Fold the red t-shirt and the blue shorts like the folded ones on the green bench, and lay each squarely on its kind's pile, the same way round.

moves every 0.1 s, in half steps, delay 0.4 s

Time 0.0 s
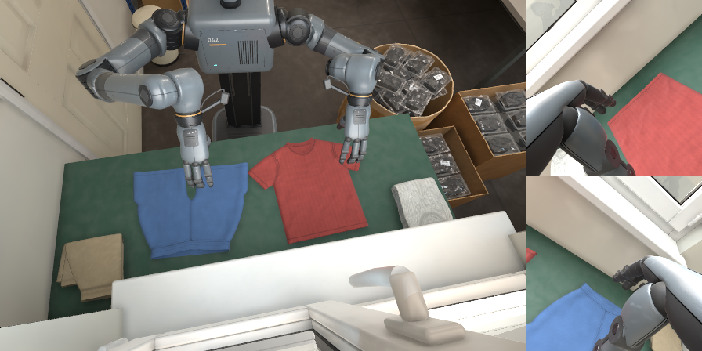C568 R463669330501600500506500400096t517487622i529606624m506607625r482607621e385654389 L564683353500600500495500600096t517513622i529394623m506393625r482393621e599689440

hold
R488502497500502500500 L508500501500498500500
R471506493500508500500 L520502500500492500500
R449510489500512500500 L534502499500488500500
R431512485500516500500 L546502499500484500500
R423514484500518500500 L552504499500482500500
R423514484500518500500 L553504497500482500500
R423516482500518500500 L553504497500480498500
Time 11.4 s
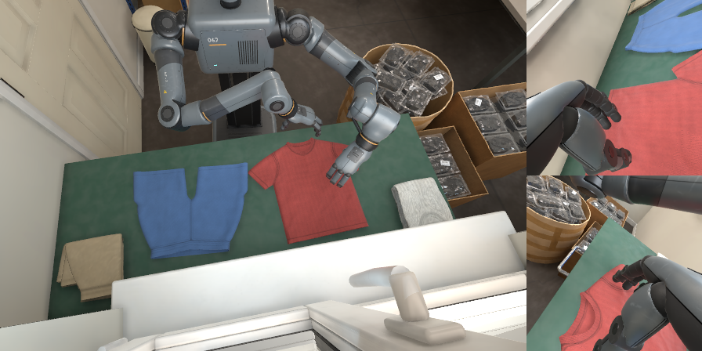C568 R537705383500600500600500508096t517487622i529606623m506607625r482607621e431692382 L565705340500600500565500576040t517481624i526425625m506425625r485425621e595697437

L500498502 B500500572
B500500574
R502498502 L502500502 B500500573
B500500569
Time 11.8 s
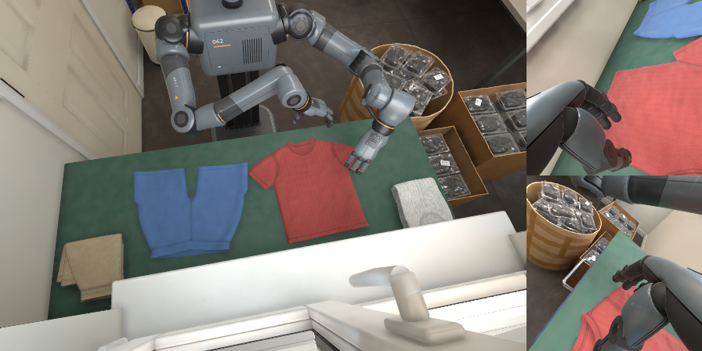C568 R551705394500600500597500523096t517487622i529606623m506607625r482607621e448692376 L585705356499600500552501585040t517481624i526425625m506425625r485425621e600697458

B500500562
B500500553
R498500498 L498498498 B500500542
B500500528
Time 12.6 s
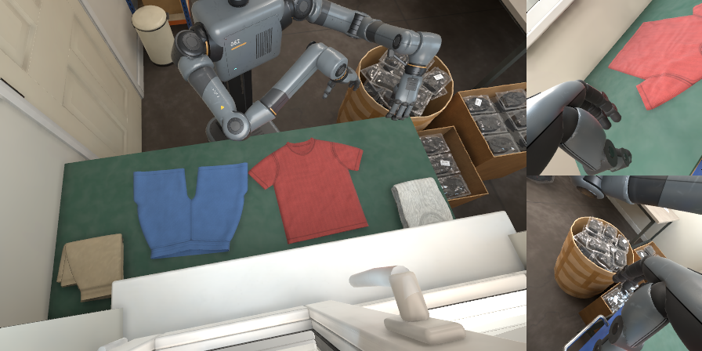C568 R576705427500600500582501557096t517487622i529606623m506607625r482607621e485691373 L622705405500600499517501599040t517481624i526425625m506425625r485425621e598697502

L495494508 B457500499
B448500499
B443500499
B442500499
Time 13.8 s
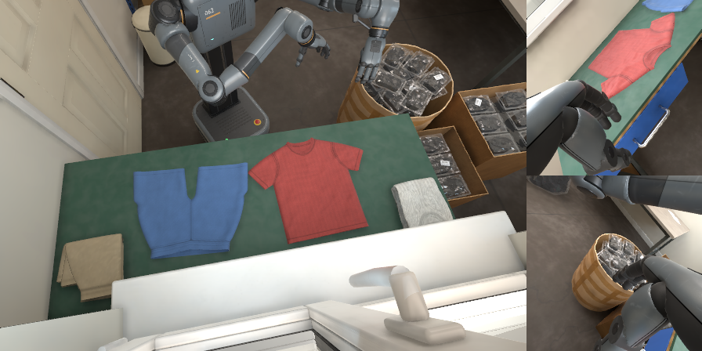C568 R548705467500600500582500558096t517487622i529606623m506607625r482607621e457692412 L595705444500600499516501599040t517481624i526425625m506425625r485425621e571697541

hold
B500500499
B500500494
B500500483
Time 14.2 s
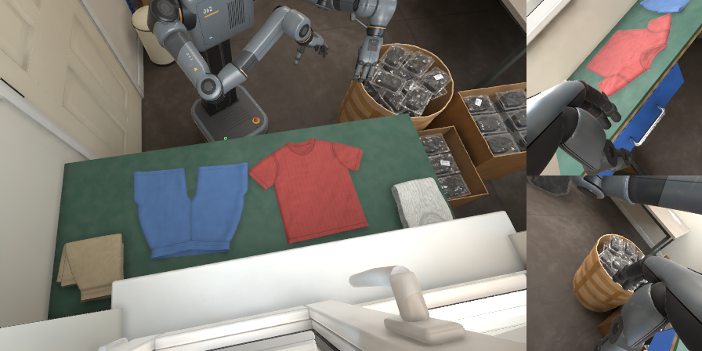C568 R549706466499600500582500558096t517487622i529606623m506607625r482607621e457692411 L595706444499600500516500599040t517481624i526425625m506425625r485425621e571697541

B500500470
R496500498 L496498498 B500500458
B500500448
R498500496 L498500496 B500500440
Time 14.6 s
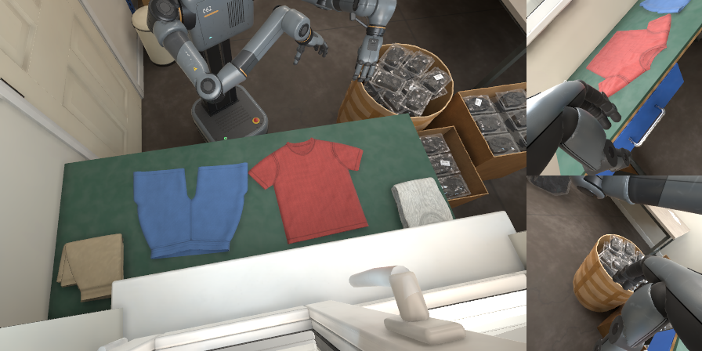C568 R548705466500600500582500557096t517487622i529606623m506607625r482607621e455692411 L594705443500600499517501598040t517481624i526425625m506425625r485425621e571697539

L498500498 B500500433
B500500428
L498500500 B500500424
B500500422
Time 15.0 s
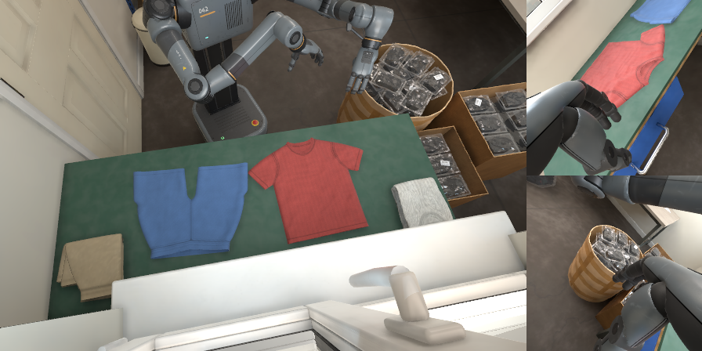C568 R540706453500600500589500545096t517487622i529606623m506607625r482607621e440692411 L583705424499600499530501595040t517481624i526425625m506425625r485425621e574697520

B500500422
L498498500 B500500425
B500500429
B500500435
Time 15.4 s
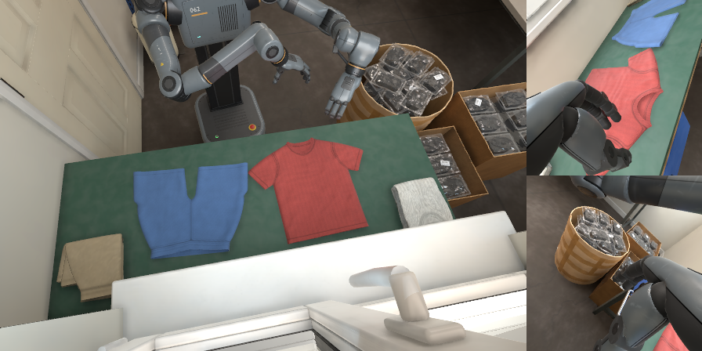C568 R524706434500600500597500525096t517487622i529606623m506607625r482607621e416692416 L560705396499600500550501586040t517481624i526425625m506425625r485425621e572697491

L502500502 B500500443
B500500453
B500500463
R502500502 B500500475
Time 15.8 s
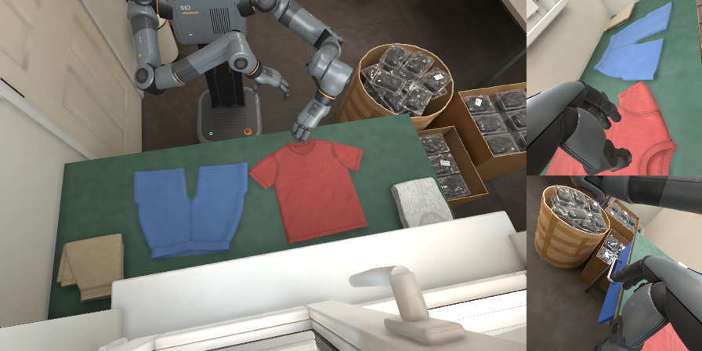C568 R504706418500600500600500502096t517487622i529606623m506607625r482607621e396692425 L530705374499600500569500573040t517481624i526425625m506425625r485425621e563697465

L504500502 B500500486
R504500502 B502500496
B511500501
B524500501
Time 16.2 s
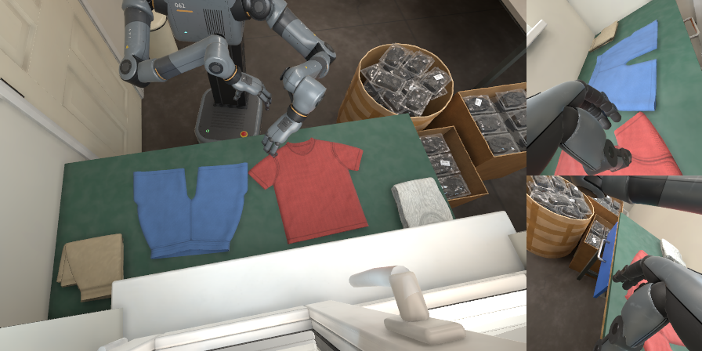C568 R490706412500600500599500489096t517487622i529606623m506607625r482607621e385692432 L510705364500600500578500563040t517481624i526425625m506425625r485425621e557697452

B536500501
B546500500
B554500500
B559500500
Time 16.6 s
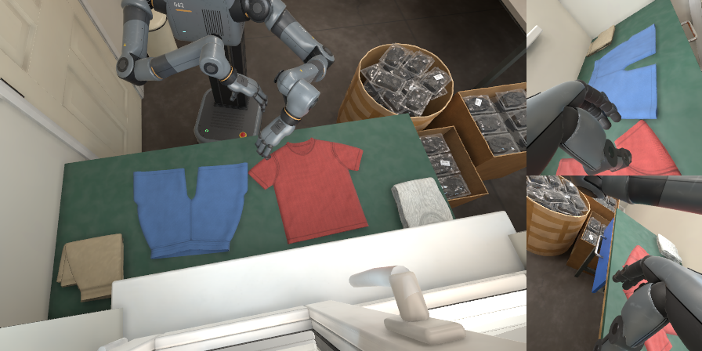C568 R489705409500600500599500487096t517487622i529606623m506607625r482607621e384692427 L508705361499600499579501562040t517481624i526425625m506425625r485425621e556697446

B562500500
B561500500
L500500498 B556500500
B551500500
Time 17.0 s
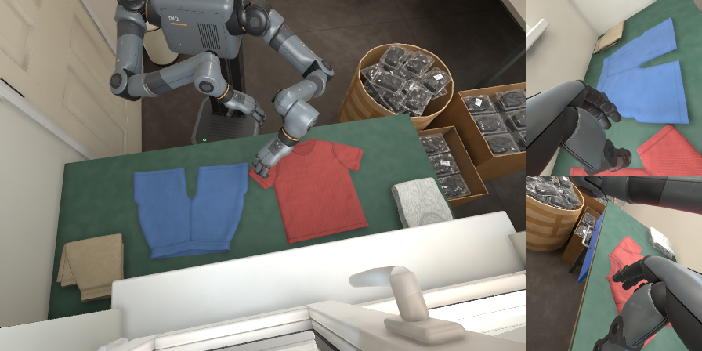C568 R486706387500600500599500487096t517487622i529606623m506607625r482607621e381692405 L505705339499600500579501562040t517481624i526425625m506425625r485425621e553697424

B541500500
B530500500
B517500500
hold
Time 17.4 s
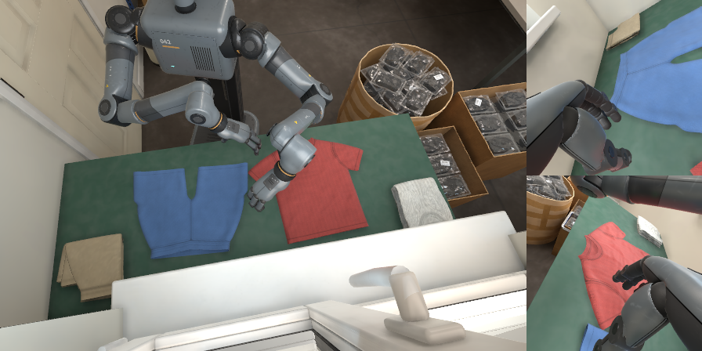C568 R483706361500600501599500487096t517487622i529606623m506607625r482607621e378692380 L502706313499600500579500562040t517481624i526425625m506425625r485425621e549697398

hold
hold
hold
hold
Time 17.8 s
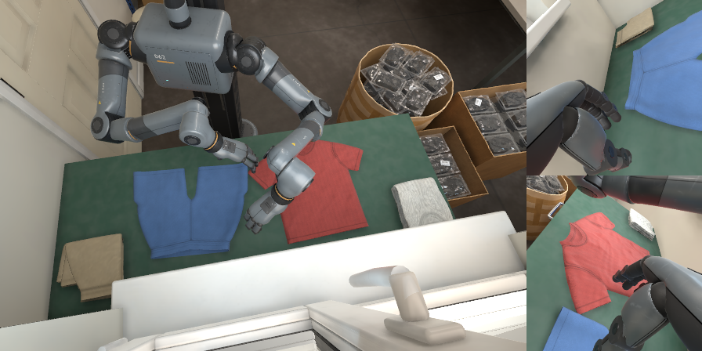C568 R481706349500600501599500487096t517487622i529606623m506607625r482607621e377692371 L500706301499600500579500562040t517481624i526425625m506425625r485425621e548697390

hold
hold
hold
Re511520507
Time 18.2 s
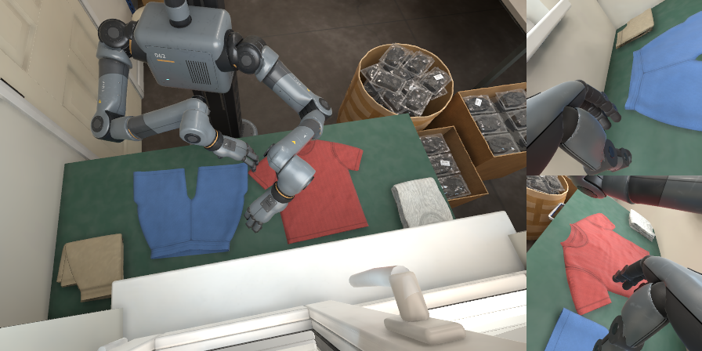C568 R481706351500600500599500487096t517487622i529606623m506607625r482607621e377692371 L500705303499600500579501562040t517481624i526425625m506425625r485425621e548697390

R500500500e528544517
Re538554524
R502498502e540550526
Re528532519
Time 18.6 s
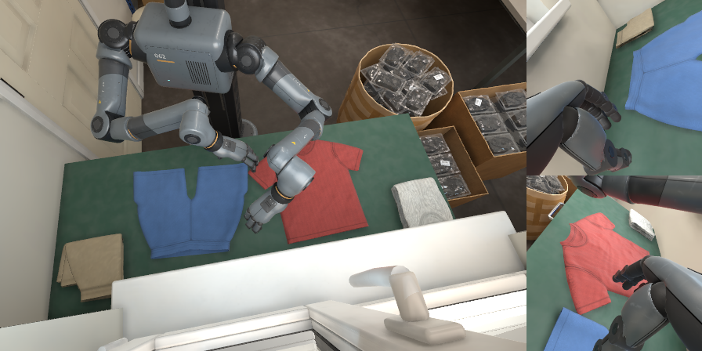C568 R481705350500600500599500487096t517487622i529606623m506607625r482607621e378693372 L500705303499600500579501562040t517481624i526425625m506425625r485425621e548697390

hold
hold
R498502504500498500500t500501501i500499501m500498500r500498500 L475508489500506500500
R497506508500496500500t500507502i499493501m500493500r501493500e484494496 L448518479500514500500
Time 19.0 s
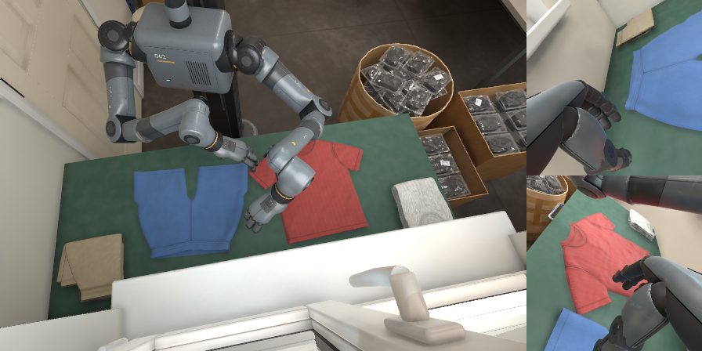C568 R481706351500600501599500487096t517487622i529606623m506607625r482607621e385703377 L500705303499600500579501562040t517481624i526425625m506425625r485425621e548697390

R493516509500494500500t500511501i499489501m500488500r501488500e473488493 L429528469500520500500
R491526511500494500500t500514501i499486501m500488500r501488500e467488493 L419536464500524498500
R493538513500494500500t500513500i499488500m500488500r501488500e464492496 L421544464500526498500
R495546514500492500500t500512500i499489500m500488500r501488500e466494499 L427550467498528500500
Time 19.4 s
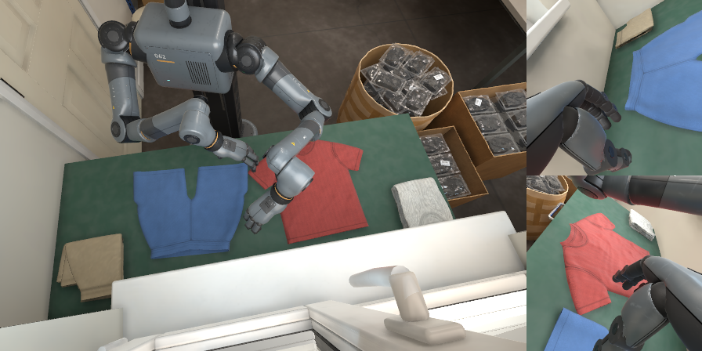C568 R481706351500600500599500488096t517488622i529605624m506606625r482605621e384703377 L497706301499600500581501559040t517481624i526425625m506425625r485425621e546697387

R495552514500492500500t500513500i499489500m500488500r501488500e473506505 L437554472498528502500
R495556512500494500500t500513500i499488500m500488500r501488500 L446556477500526500500
R497566510500492498500t500503500i500499500m500499500r500495500 L456558479500522500500
R497570508500490498500t501514498i499493499m500496499r500495500 L466560482498518500500
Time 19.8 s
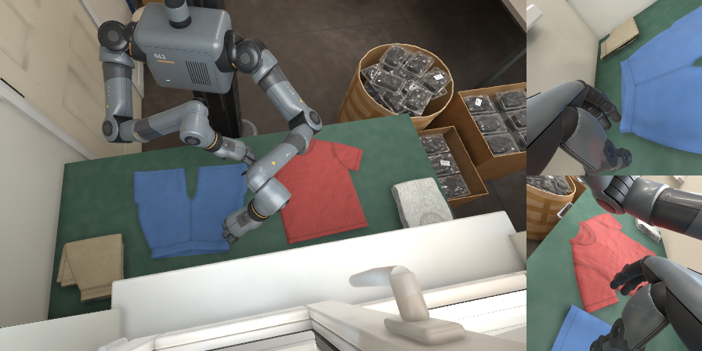C568 R480713354499600500600501493069t517504624i527588625m506591625r484590621e377701376 L480715293500600501590499543040t517481624i526425625m506425625r485425621e534699376

R497564506500492500500t500501500i500497500m500496500 L477552488498514500500
R500550504500494500500t500502500m500495500 L486538495498508500500
R500528504t499502500i500498500m500499500 L496520498500504500500
Rt501516497i499491498m500497499
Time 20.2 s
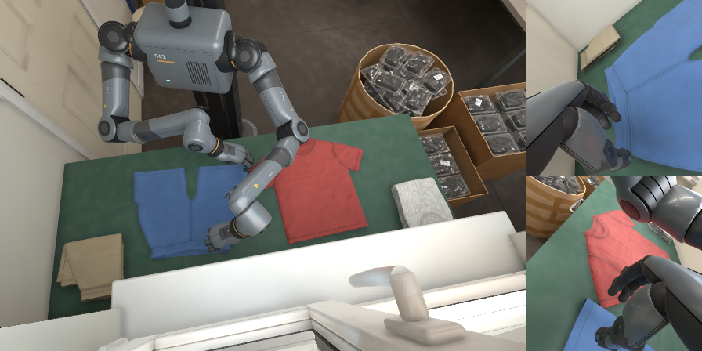C568 R479726356500600500600500499048t517515624i526579625m506581625r485578621e373706379 L469728288500600501597500525040t517481624i526425625m506425625r485425621e525701370

Rt500499500i500501500m500499500
Ri500503501
R500500500 L500500500
R500506500i500501500 L500506500
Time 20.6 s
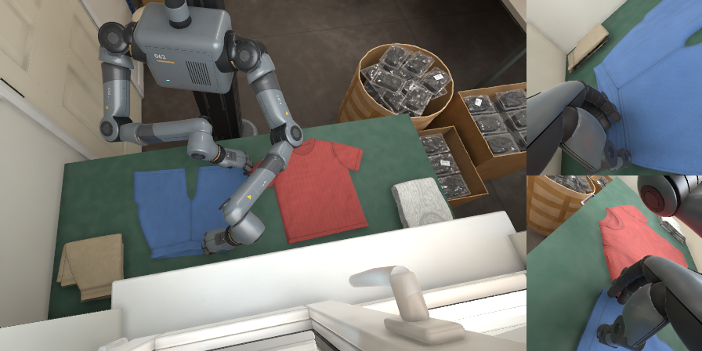C568 R479735357500600500600500503038t517521623i526574625m506576624r485576621e372708381 L466735287501600500598499520040t517481624i526425625m506425625r485425621e522701369

R500512500 L500512502
R500512500 L500514502
R500510500 L500512500
L500508500
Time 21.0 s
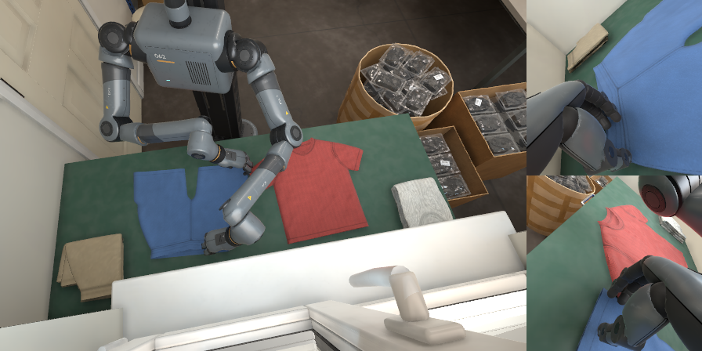C568 R479735357500600500600500503039t517520623i526575625m506575624r485576621e372709381 L466735287500600500598499520040t517481624i526425625m506425625r485425621e523702369

R500502502 L500506500
R500502502 L500506500
R500506500 L500506500
R500506500 L500506500
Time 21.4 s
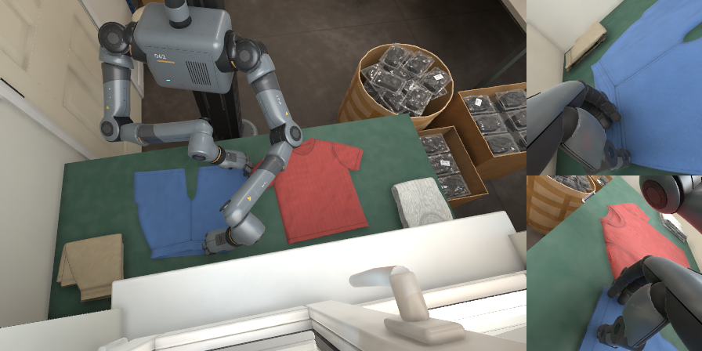C568 R479738357500600500600500503040t517519623i526575625m506575624r485576621e372709382 L466738287500600500598500520040t517481624i526425625m506425625r485425621e522703370

R500506500 L500508500
R500508500i500501500 L500508500
L500508500500500500500
hold
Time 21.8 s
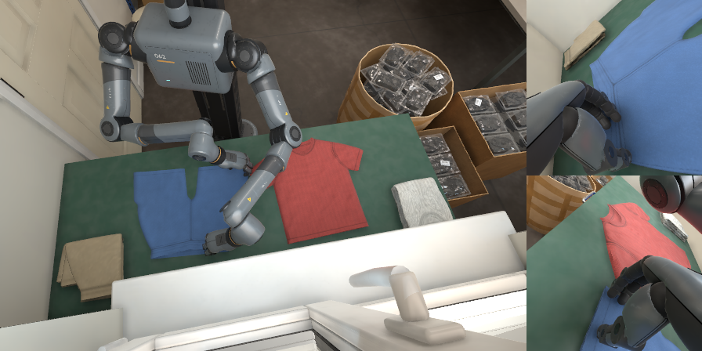C568 R479738357500600500600500503040t517519623i526574625m506575624r485576621e372710382 L466739287500600500598499520040t517481624i526425625m506425625r485425621e522703370

Rm500500501
R498506500t499500501
Ri500502501
Lt500501499
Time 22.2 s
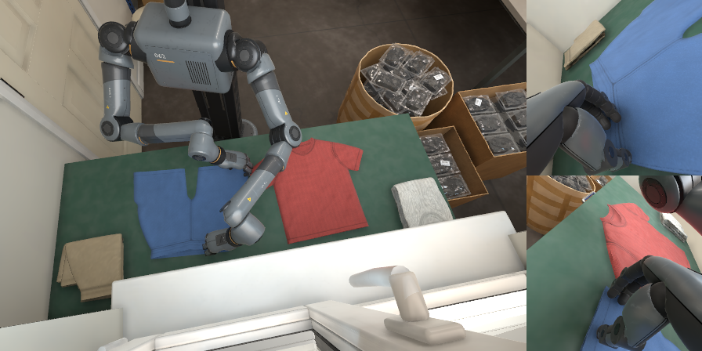C568 R479738357501600499600499502040t517518624i526574624m506575624r485576621e372710382 L466740287500600500598500520039t517481624i526426625m506425624r485425621e522703370

Lm500499501
Rt500504500i500497500m500497500r500497500 Lt500495500i500502501m500502501r500503500
Rt500507500i499494500m500495500r500495500 Lt500495500i500504500m500504500r500505500
Ri499493500m500495500r500495500 Li500505500m500505500r500505500
Rt500508499i499493499m500495500r500495500 L502510500t500496500i499506500m500505500r500505500
Rt500508499i499492499m500494500r500495500 Lt500496500m500505500r500505500
R500506498i500497499m500494500r500495500 Lt500496500i499507500m500505500r500505500
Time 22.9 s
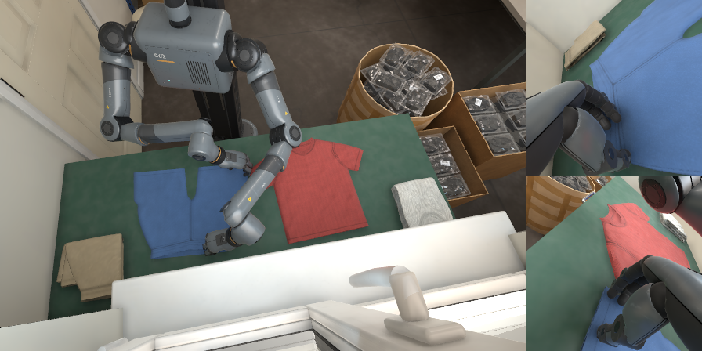C568 R479738357501600499600499502037t517520624i526574625m506573625r485573621e372710382 L466740287500600499598500520036t517479624i526427625m506427625r485427621e522703370

Rm500494500r500495500 Lt500496500i499508499m500505500r500505500
R498506498t501505500m500494500r500495500 Lt500496500i500504499m500505500r500505500
R498508498t501505500m500494499r500494500 L504508498t500496500m500505500r500505500
Rt501505500m500498499r500494500 L504508498t500495500m500505500r500505500
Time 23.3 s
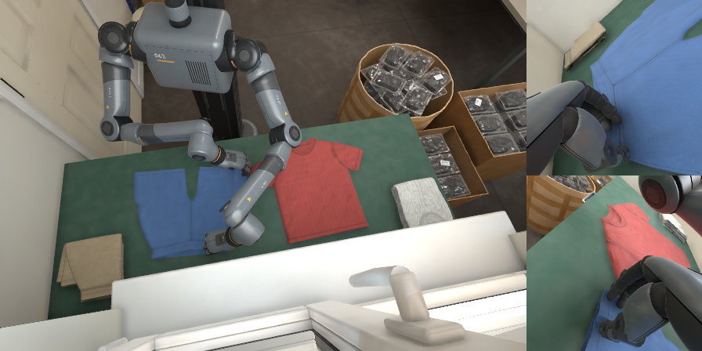C568 R479738357501600500600499502025t516527624i525568625m506567625r486567621e372710382 L466739287499600499598501520028t517475624i526430626m506431625r486433621e522703370

Rt500506499r501494500 Lt500495500m500506500r500505500
R498506498t500506499r501494500 Lt500494500m500501500r500506500
Rt500506499r501494500 L504510500t500494499r500506500
Rr501494500 Lt500493499r501506500
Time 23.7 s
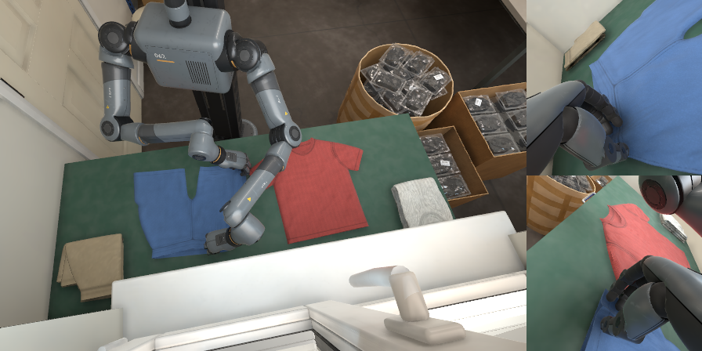C568 R479738357501600499600499503019t517530624i525568624m506563625r486560621e372710382 L466740287500600500598500520021t517472624i525433625m506435625r486439621e522703370

Rt501505500r501494500 Lt500493499r501506500
Rr500494499 L502508498r501506500
R500508498t501505500 Lt500495500
R500508498t501507499 Lt500495500
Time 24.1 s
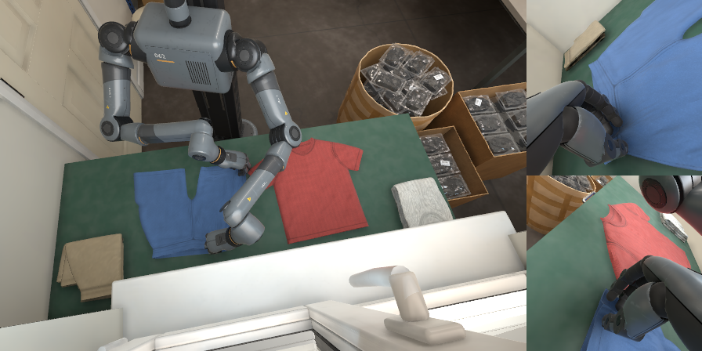C568 R479738357500600500600500503015t516535624i526569624m506564624r487553621e372710382 L466740287500600499598500520017t517468624i525433625m506435625r487446621e522703370

Rt501508498i500497500m500499500r499510500 Lt500495500
R500506498t503522491i499489497m500494498r499512500 Lt500494500
Rt505533483i498481494m500490496 Lt500493499
Rt505531482i498481493m500490496 L502510500t500492499
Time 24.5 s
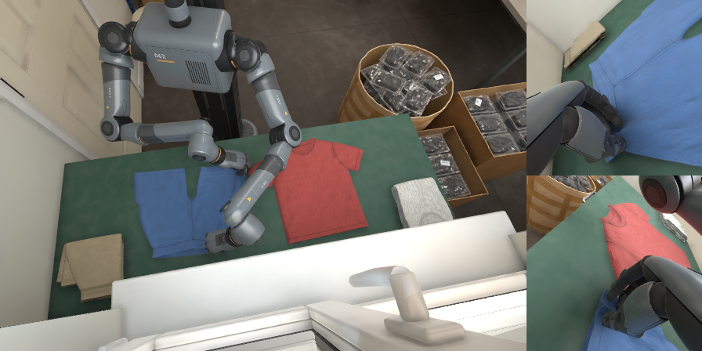C568 R479738357500600499600500503014t516536624i526569624m506563624r487548621e372710382 L466740287500600500598500520012t517463624i525433625m506436625r487452622e522703370

R498504500t504523487i499485495 Lt501484494i499508498m500505498r499489499
R498506500 L502508498t503473487i499516496m500509497
R500506498 Lt505466479i498521492m500513495r499491500
Rt504522487m500491497r500499500 Lt505469482
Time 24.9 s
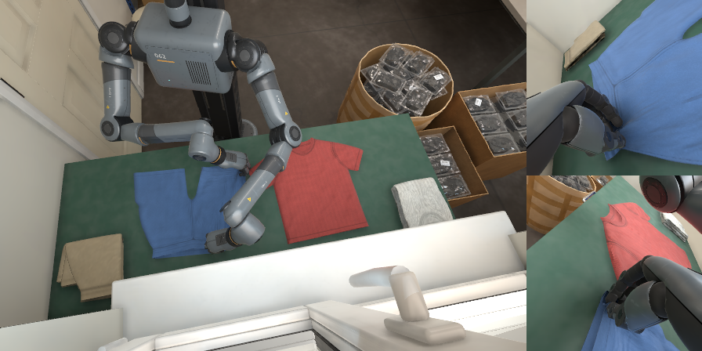C568 R479738357500600500600500503000t517551619i525562623m506560623r486560621e372710382 L466740287500600500598500520007t517458624i525433625m506435625r487452621e522703370

Lt505470482
Ri499484494
R498508498r500499500
L502508498
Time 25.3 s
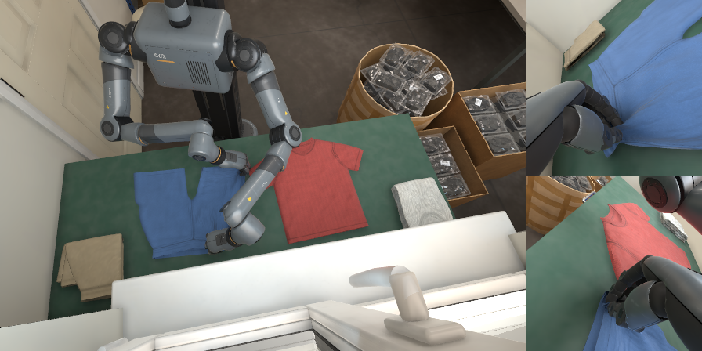C568 R479738357501600500600499503000t517552619i525562623m506560624r486559621e372710382 L466740287500600500598500520000t516451622i525436624m506437624r486441621e522703370

R498506498
Rm500491496
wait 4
R500508498
hold
R498506498
L500510498
hold
hold
hold
R496494498 L500502500
R490482497 L498494500
R486466497500500502500 L494484497
R482456500 L490474497
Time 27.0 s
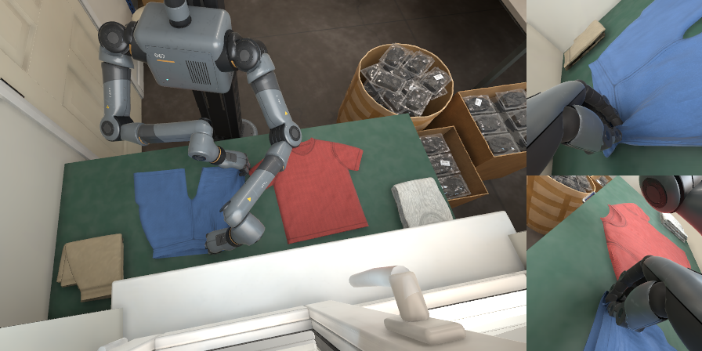C568 R479738357501600500600499503000t517552619i525562623m506560623r486559621e372710382 L466740287500600500598500520000t516451622i525437624m506437624r486441621e522703370

R480454500 L488472499i499518494
R476456498502500502500 L486474501
R474458497 L486476499
R470460497502498500500 L484476498500502500500
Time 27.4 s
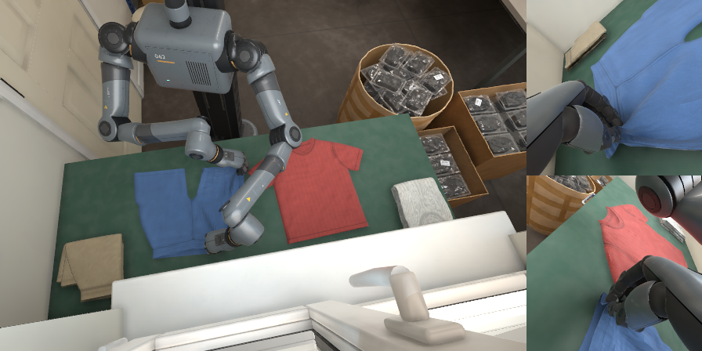C568 R476732356500600500600500502000t517552619i525562623m506560623r486559621e370708381 L465737287500600500598500520000t515451622i525437624m506437624r486441621e522702369

R466460497 L480478500
R464460496500498500500 L478478500
R462466496 L478480498
R460468496500496500500 L478482498
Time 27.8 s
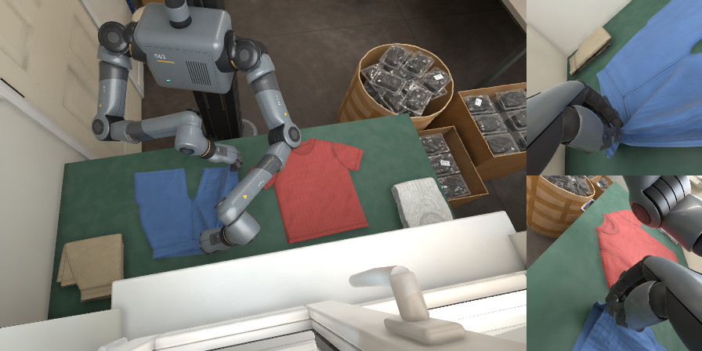C568 R470723356499600500600501503000t517552619i525562623m506560623r486559621e367704379 L462731286500600500598500519000t515451622i525438624m506437624r486441621e520700367

R458472498 L478484498500502500500
R458476498 L478486498
R456480496 L476490500
R456482496500498500500 L476490500500502502500
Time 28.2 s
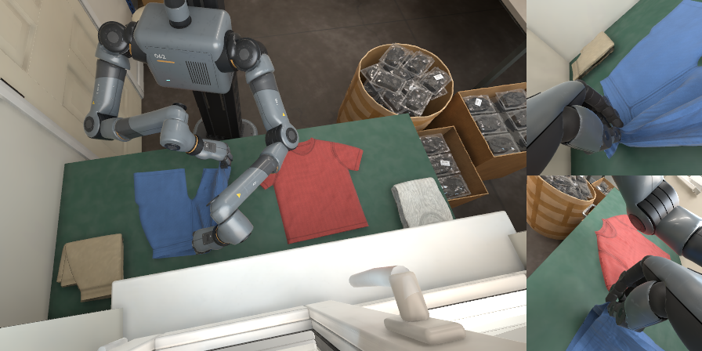C568 R462715355499600500600501505000t517552619i525562623m506560623r486559621e361702380 L457727286500600500598499519000t515451622i525438624m506437624r486441621e518699365

R456484496 L476492498
R454484495 L476492498500502500500
R452486495502498502500 L474492497
R450488497 L474492499500502500500
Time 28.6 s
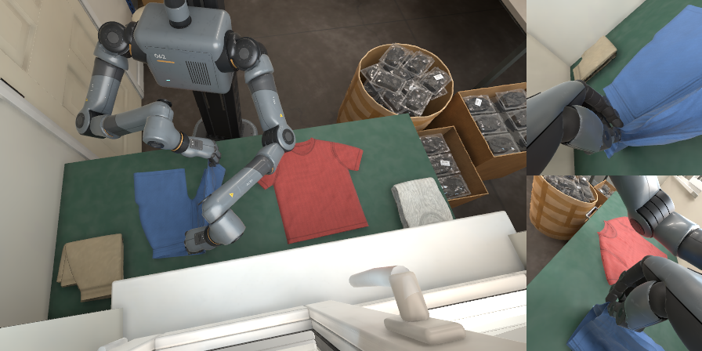C568 R452710354500600500600500506000t517552619i525562623m506560623r486559621e355701382 L452724286500600500598500517000t515451622i525438624m506437624r486441621e515697363

R450490497 L474496499500502500500
R452494495 L474496497500502500500
R460496496500498500500 L478498498500502500500
R472498497 L486498499
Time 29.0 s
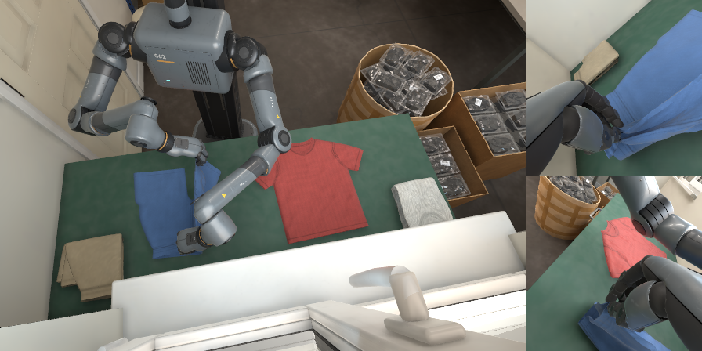C568 R441707353499600500600501507000t517552619i525562623m506560623r486559621e348700385 L447722285500600500599500516000t515451622i525438624m506437624r486441621e511696361

R488498499 L492498499
R498500500
hold
hold
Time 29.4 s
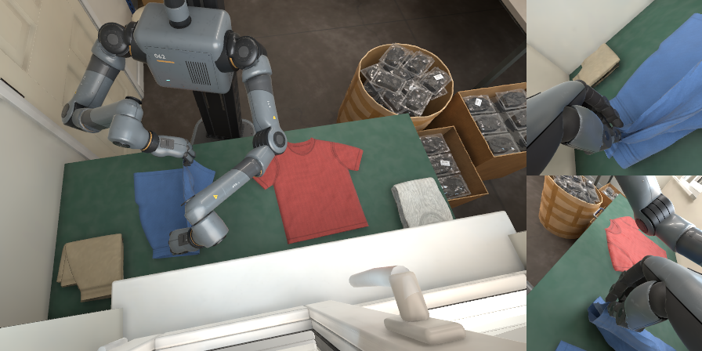C568 R433706353499600500600501508000t517552619i525562623m506560623r486559621e342700388 L442722285500600501599500515000t515451622i525438624m506437624r486441621e508695360

hold
R486502501 L496500502
R472504499500500502500 L488502501498500502500
R460508498 L480504500498500504500
